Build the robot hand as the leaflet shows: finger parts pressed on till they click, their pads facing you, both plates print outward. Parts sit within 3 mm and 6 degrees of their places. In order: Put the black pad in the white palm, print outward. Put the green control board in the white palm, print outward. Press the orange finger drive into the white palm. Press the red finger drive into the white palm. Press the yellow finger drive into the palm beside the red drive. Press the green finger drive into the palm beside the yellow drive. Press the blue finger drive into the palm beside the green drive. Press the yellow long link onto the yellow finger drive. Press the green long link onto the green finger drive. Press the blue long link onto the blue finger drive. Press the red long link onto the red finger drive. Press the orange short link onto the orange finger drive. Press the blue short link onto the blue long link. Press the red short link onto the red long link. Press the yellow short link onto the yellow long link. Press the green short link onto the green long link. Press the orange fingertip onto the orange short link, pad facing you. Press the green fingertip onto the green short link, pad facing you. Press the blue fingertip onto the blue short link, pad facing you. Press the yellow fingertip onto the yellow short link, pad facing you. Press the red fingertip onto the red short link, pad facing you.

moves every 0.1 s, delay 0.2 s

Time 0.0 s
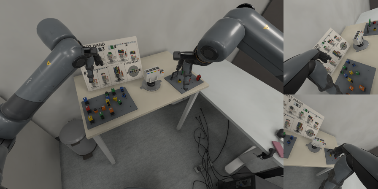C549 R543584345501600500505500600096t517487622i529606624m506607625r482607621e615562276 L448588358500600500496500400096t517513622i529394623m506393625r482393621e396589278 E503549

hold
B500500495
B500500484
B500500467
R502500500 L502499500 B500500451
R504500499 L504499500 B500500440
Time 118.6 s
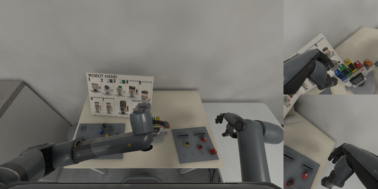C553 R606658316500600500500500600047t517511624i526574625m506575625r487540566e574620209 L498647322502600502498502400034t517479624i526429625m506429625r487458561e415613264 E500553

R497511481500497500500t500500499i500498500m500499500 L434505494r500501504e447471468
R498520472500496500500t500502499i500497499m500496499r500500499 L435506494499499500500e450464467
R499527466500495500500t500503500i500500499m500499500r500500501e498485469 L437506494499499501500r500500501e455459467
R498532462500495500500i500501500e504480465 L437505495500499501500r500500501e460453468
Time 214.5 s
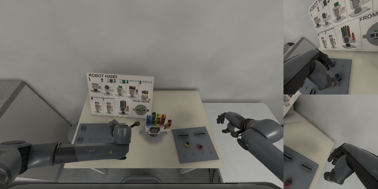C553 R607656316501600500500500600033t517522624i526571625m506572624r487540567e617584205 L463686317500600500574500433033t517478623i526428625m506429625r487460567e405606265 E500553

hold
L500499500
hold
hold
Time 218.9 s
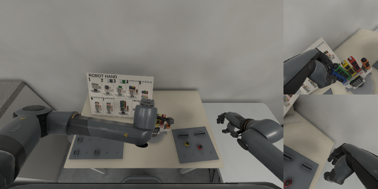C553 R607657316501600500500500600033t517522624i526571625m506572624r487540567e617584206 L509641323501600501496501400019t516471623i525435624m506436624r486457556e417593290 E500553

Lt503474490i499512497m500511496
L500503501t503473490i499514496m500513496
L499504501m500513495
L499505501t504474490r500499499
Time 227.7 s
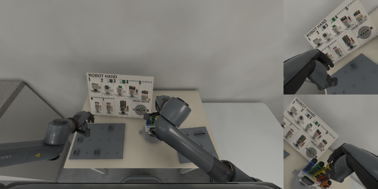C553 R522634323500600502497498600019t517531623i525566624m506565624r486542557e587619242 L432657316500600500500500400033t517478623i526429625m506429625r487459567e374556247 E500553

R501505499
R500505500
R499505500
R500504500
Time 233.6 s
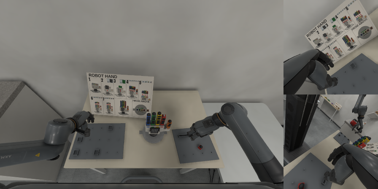C553 R578669304500600500405500470033t516522623i526572624m506572624r487540567e603609228 L431657316500600500500500400033t517478623i526429625m506429625r487459567e373556247 E500553

R522535492500474500500
R511527495500483499500
R504514498501492499500
hold
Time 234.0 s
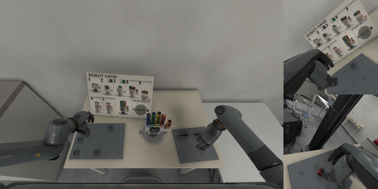C553 R589685300500600500425500434033t516522623i526572624m506572624r487540567e605608237 L432657316500600500500500400033t517478623i526429625m506429625r487459567e374556246 E500553

R500500499500500500500
hold
hold
R499509501500501500500
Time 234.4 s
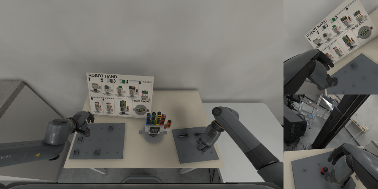C553 R589685300500600500425500433033t516522623i526572624m506572624r487540567e605608237 L431657316500600500500500400033t517478623i526429625m506429625r487459567e374556247 E500553

R499518501500502500500
R499521501
R499518501t500502500i500498500m500498500
R499511500t500508500i499492500m500493500
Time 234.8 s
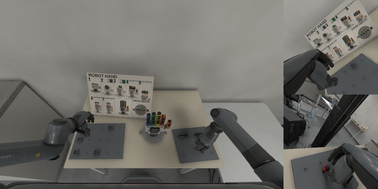C553 R589692300500600500424500435033t516522623i526572624m506572624r487540567e603609239 L432657316500600500500500400033t517478623i526429625m506429625r487459567e374556247 E500553

Rt500511500i499489500m500489500
Rt501501500i500499500m500500501
Rt501504499i500499499m500499499r500500499
Rt501509497i500498498m500498498r500500497
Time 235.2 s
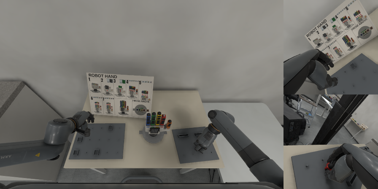C553 R589694301500600500424500435022t517527624i525566625m506566625r487540567e602610240 L432657316500600500500500400033t517478623i526429625m506429625r487459567e374556247 E500553

R500498500500501499500t501513497i499493499m500493498
R497486501500507499500r500500497
R493472503500515500500t501510498r500500497
R483464506500525500500i500494498r500500497
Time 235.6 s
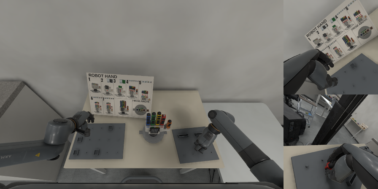C553 R588692301501600500421501438018t517530623i525565625m506565624r487540564e603610238 L431657316500600500500500400033t517478623i526429625m506429625r487459567e374556246 E500553

R473462510500533500500r500500497
R468461512500537501500t501511497r500500497
R467460513500538501500e483508471
R467460514500538500500r500501498e479510473
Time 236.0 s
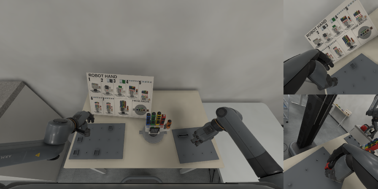C553 R576673305500600500401500486018t516530623i525564624m506564624r487540559e601610227 L431657316500600500500500400033t517478623i526429625m506429625r487459567e373556247 E500553

R467460514500538500500e478510475
R466460513500538500500e475510478
R467459513500538500500t502511497r500501499e472511482
R467459513501538500500e469512487
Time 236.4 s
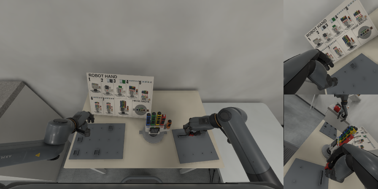C553 R562656311500600500409500541018t516530623i525565624m506564624r487541558e592615217 L431657316500600500500500400033t517478623i526429625m506429625r487459567e374556247 E500553

R466460513501538500500e466513494
R465462514500538500500e462514502
R463465515500537500500e459514511
R459473516500537500500e466512519
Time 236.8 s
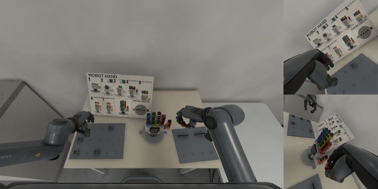C553 R549641316500600500440500580018t517530623i525565624m506564624r487542557e577620214 L431657316500600500500500400033t517478623i526429625m506429625r487459567e374556247 E500553

R456484516501535499500e482509526
R463498513501529499500e497506525
R475508509501521499500e504502520
R489508505501511500500e504501511
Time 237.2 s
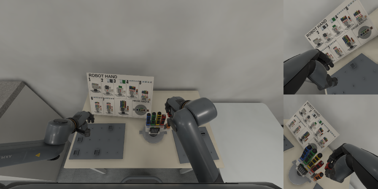C553 R531634322500600501491499600018t517530623i525565624m506564624r487542557e568624224 L432657316500600500500500400033t517478623i526429625m506429625r487459567e374556247 E500553

R497503502e502500504
hold
hold
hold
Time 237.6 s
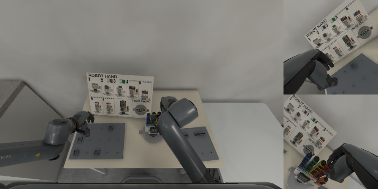C553 R528635323500600502497498600018t517530623i525565624m506564624r487542557e569625227 L431657316500600500500500400033t517478623i526429625m506429625r487459567e373556247 E500553

hold
R501500499
R502500499
hold
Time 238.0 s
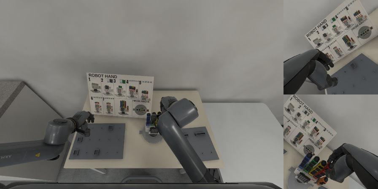C553 R529635323500600502497498600018t517530623i525565624m506564624r487542557e569625226 L432657316500600500500500400033t517478623i526429625m506429625r487459567e374556247 E500553

hold
hold
R501501500500504499500
R502503500500506498500
R501504499500504499500
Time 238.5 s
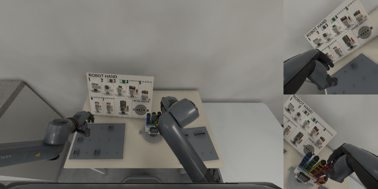C553 R529635323501600502499498600018t517530623i525565624m506564624r487542557e569625226 L432657316500600500500500400033t517478623i526429625m506429625r487459567e374556247 E500553

R500505499
R500506500
R500505500
R500504500
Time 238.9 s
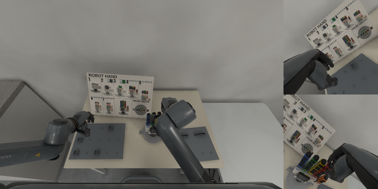C553 R530637323502600502503498600018t517530623i525565624m506564624r487542557e568625225 L432657316500600500500500400033t517478623i526429625m506429625r487459567e374556247 E500553

hold
hold
Rt502514496i499493498m500493497r500501500
Rt503522492i499489497m500489495
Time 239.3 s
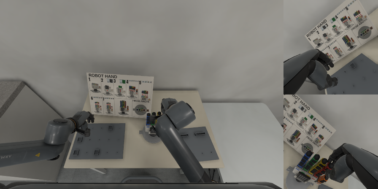C553 R530638323502600502503498600018t517530623i525565624m506564624r487542557e568625225 L432657316500600500500500400033t517478623i526429625m506429625r487459567e374556247 E500553

Rt503525491i499487496m500488495
Rt503526490m500488495
R500504500i499487496
R500505500r500500499
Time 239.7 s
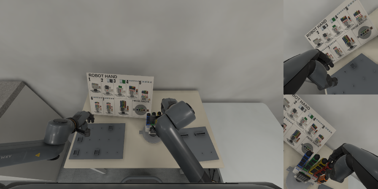C553 R530638323502600502503498600017t517531623i525564624m506564624r486543557e568625225 L432657316500600500500500400033t517478623i526429625m506429625r487459567e374556247 E500553

R500506500
R500507500
R500507500
R500508500499500499500
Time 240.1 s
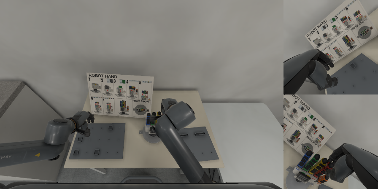C553 R530639323501600503503497600016t516531623i525564624m506564624r486543556e569624225 L432657316500600500500500400033t517478623i526429625m506429625r487459567e374556247 E500553

R500508500
R500508500
R500509501
R500510501
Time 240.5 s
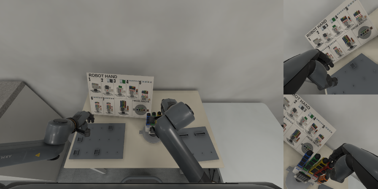C553 R530639323502600503503497600016t516531622i525564624m506564624r486543556e569624225 L432657316500600500500500400033t517478623i526429625m506429625r487459567e374556247 E500553

R500508500
R500509500499500500500t505525491i499487496
hold
hold
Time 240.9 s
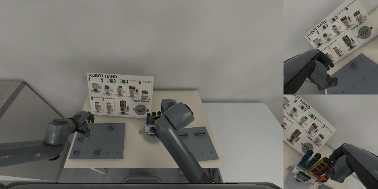C553 R530640323502600503503497600016t516531623i525564624m506564623r486543556e569624225 L432657316500600500500500400033t517478623i526429625m506429625r487459567e374556247 E500553

R500506500
R500503500
R500500501t503525490
R500497501
R500497500
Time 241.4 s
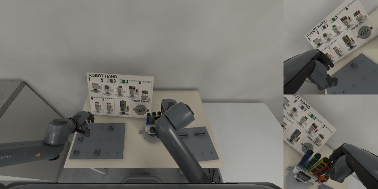C553 R530639323502600502503498600016t516531623i525564624m506564624r486543556e568624224 L432657316500600500500500400033t517478623i526429625m506429625r487459567e374556247 E500553

hold
hold
R500500500
hold
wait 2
